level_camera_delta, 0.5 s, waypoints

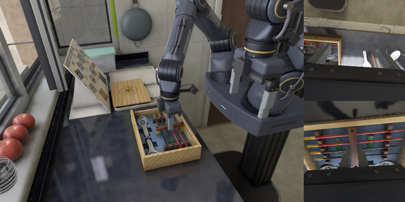R 49 496 634, 0 100 0, 23 0 -97, 15. L 231 281 450, 0 100 0, 23 0 -97, 110. Base. Camera 557, -2 52 85, 100 4 0

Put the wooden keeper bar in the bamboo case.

R500511500500500500485 L500500500500500500500 B500500500
